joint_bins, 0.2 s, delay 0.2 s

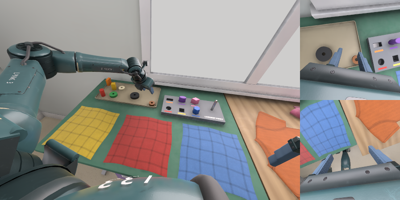R joints 106 69 -89 131 -76 98 -117, 328 -257 965, 0 0 -100, 0 -100 0, 110. L joints 101 51 -113 95 -103 51 39, 586 262 865, 48 -9 -87, -20 -98 0, 48. Torso joints 318. Base. Head 24 41. Camera 106 34 1254, 69 31 -66, 41 -91 0

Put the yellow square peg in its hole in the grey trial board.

128 128 128 128 128 128 128 255 126 139 129 121 125 130 132 110 128 128 128 128 128 128
